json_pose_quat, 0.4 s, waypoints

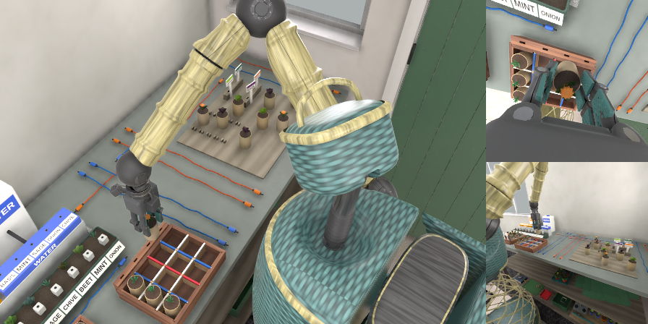R 555 82 985, 0 -1 -100, 14 -99 1, 44. Base. Camera -104 493 2060, 41 -53 -75, -78 -62 1
{"arm": {"position": [0.555, 0.082, 0.985], "rotation": [0.003, 0.998, 0.070, -0.002], "gripper": 0.044}, "base": [0.000, 0.000, 0.000]}

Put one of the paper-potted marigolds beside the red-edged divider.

{"arm": {"position": [0.519, 0.140, 0.948], "rotation": [0.000, 0.997, 0.075, -0.004], "gripper": 0.042}}
